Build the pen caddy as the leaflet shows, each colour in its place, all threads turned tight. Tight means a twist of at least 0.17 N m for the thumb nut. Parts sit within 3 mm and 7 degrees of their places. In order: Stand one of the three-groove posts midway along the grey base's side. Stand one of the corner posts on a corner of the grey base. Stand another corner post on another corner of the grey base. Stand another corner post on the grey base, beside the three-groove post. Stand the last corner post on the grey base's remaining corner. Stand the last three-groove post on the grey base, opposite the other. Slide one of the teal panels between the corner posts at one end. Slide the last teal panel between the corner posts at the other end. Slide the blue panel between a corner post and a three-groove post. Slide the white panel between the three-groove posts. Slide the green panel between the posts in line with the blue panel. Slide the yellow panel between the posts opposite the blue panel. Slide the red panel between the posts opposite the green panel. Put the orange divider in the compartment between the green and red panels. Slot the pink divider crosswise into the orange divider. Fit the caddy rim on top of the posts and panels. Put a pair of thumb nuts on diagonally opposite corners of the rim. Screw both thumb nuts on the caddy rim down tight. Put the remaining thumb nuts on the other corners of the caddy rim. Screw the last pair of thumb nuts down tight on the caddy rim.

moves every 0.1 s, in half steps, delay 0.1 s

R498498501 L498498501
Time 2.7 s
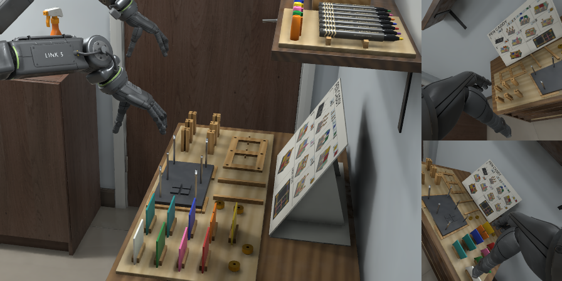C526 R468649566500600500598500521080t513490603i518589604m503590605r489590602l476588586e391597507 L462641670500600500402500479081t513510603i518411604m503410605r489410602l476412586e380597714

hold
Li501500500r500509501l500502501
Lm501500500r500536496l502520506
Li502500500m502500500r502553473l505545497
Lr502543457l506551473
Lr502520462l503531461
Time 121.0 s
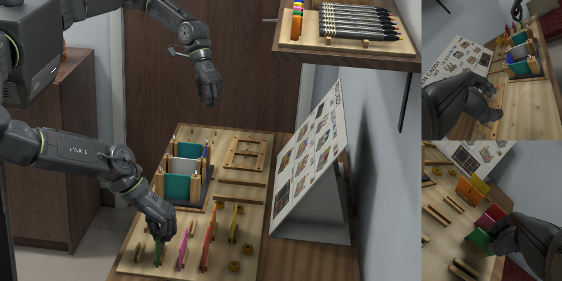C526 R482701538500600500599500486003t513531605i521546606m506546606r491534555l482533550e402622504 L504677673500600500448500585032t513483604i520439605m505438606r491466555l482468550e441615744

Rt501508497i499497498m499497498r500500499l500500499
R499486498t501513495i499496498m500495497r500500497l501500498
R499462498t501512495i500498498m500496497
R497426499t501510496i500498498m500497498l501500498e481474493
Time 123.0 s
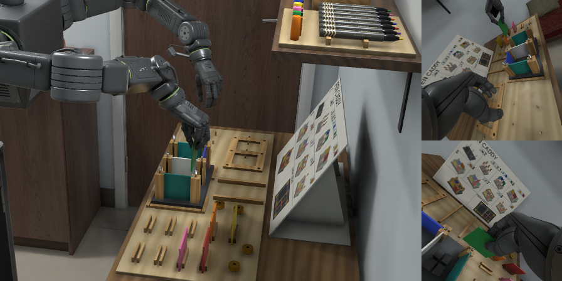C526 R499672596502600499599497485000t512532604i520545605m506545605r492536548l482535544e443607533 L504677674500600500448500585032t513483604i520439605m505438606r491466555l482468550e441615744

R505508531501500497500e518502531
hold
R498500501
hold
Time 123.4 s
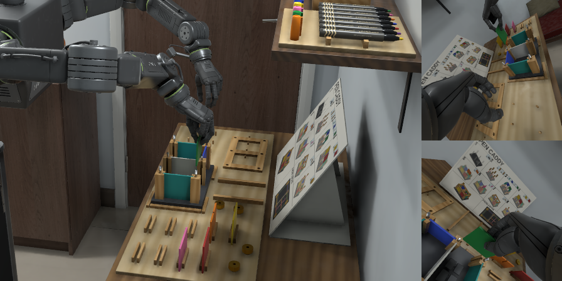C526 R501673604503600499599497485000t512532604i520545605m506545605r492536548l482535544e447606541 L504677674500600500448500585032t513483604i520439605m505438606r491466555l482468550e441615744

hold
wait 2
R496498495
hold
hold
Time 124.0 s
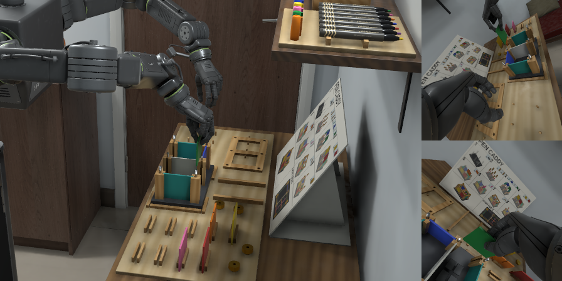C526 R501673604504600499599496485000t512532604i520545605m506545605r492536548l482535544e447606540 L504677674500600500448500585032t513483604i520439605m505438606r491466555l482468550e441615744

hold
hold
R498516496503502497500
R498532495506504493500
R498530495
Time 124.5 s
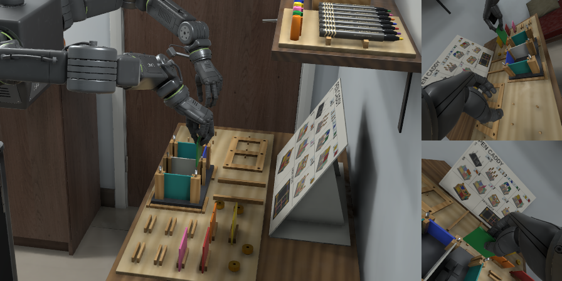C526 R501674603504600500599496485000t512532604i520545605m506545605r492536548l482535544e447607540 L504677674500600500448500585032t513483604i520439605m505438606r491466555l482468550e441615744

R497518497
hold
hold
hold
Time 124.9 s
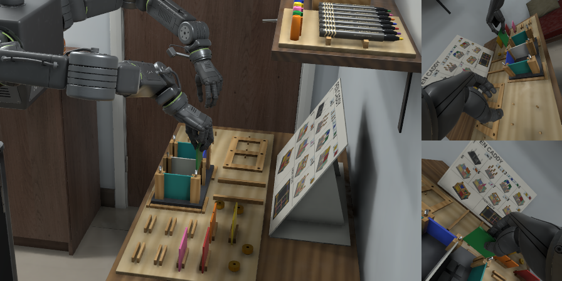C526 R501678603507600501598494484000t512532604i520545605m506545605r492536548l482535544e447610539 L504677674500600500448500585032t513483604i520439605m505438606r491466555l482468550e441615744

hold
R498502496502502499500
R498504496
R497506497
R497508499
R496508495
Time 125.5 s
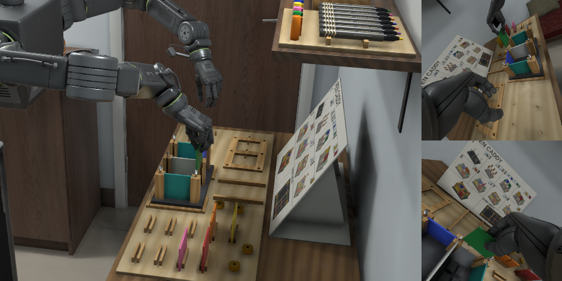C526 R501678603507600502598494483000t512532604i520545605m506545605r492536548l482535544e447610539 L504677674500600500448500585032t513483604i520439605m505438606r491466555l482468550e441615744

R498506495
R497504497495500502500
R498504501490500502500
R498506505488500503500
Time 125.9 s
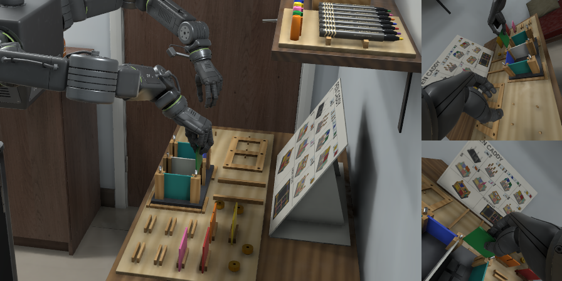C526 R501680602507600501598494483000t512532604i520545605m506545605r492536548l482535544e447611539 L504677674500600500448500585032t513483604i520439605m505438606r491466555l482468550e441615744

R499508507490500502500
R498506505494500501500
hold
hold
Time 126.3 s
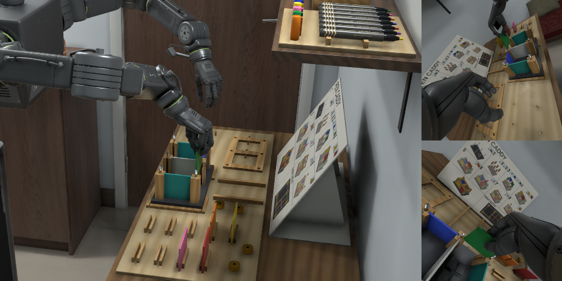C526 R501681603505600496598494483000t512532604i520545605m506545605r492536548l482535544e449611543 L504677674500600500448500585032t513483604i520439605m505438606r491466555l482468550e441615744

hold
R497520499502498499500
R497540499t502507498e504520505
R497558497504496500500
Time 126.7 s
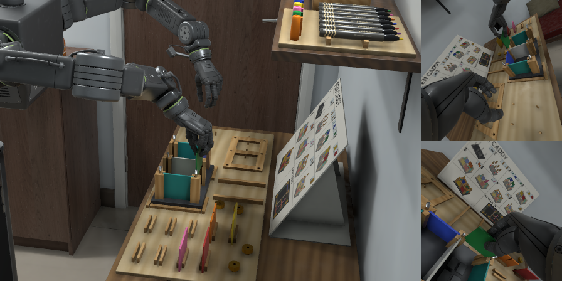C526 R501683604505600495598494484000t512532604i520545605m506545605r492536548l482535544e449612543 L504677674500600500448500585032t513483604i520439605m505438606r491466555l482468550e441615744

R497564497504496500500
R497564497504494500500
R497558499504496498500t500505498i499497499
R497540499t500502500i500499500m500499500
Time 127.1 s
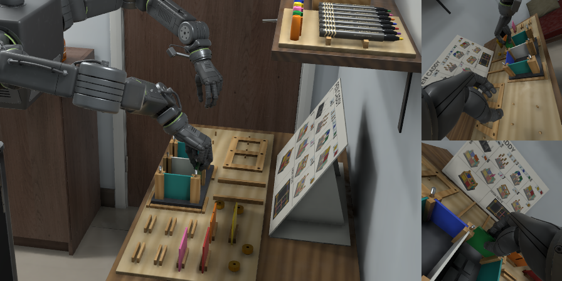C526 R501693603505600498599495486000t513532604i520545605m506545605r492536548l482535544e450617543 L504677674500600500448500585032t513483604i520439605m505438606r491466555l482468550e441615744

R497522499502498499500t500499500i500501500m500501500
Rt500499500i500501500m500502500
Rt500498500i500502500m500502500
Rt500498500i500503500m500503500
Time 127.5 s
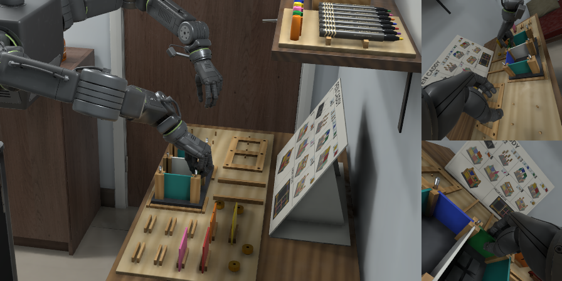C526 R501697604505600499599494487003t513530604i520546606m506546605r492536548l482535544e450621543 L504677674500600500448500585032t513483604i520439605m505438606r491466555l482468550e441615744

Rt500495500i500507500m500507500r500500501l500500501
Rt500496500l501498502
Rr500499505l501498503
Rl501498503
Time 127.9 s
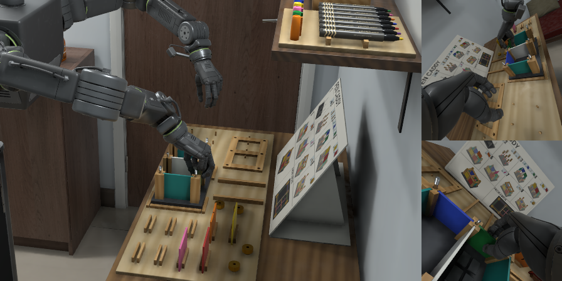C526 R501697604505600499599494487013t513527604i520552606m506552605r492535549l482534544e450621543 L504677674500600500448500585032t513483604i520439605m505438606r491466555l482468550e441615744

R497482499l500500504
R497452499r500500502e498468495 Le502500499
R505424487t500498500i499501500m500501500r500500502e491450484
R515406465l500500501e480438470
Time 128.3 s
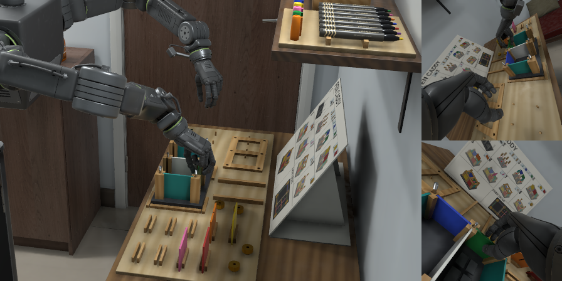C526 R501693603506600499599494487015t513526604i520554606m506554605r492534553l482533549e450620543 L504677674500600500448500585032t513483604i520439605m505438606r491466555l482468550e441615744

R533418432501500502500e467446451
R550448396502500504500r500499501e462468445
R562480371502500505500e462490445
R572498358501502506500e465498452
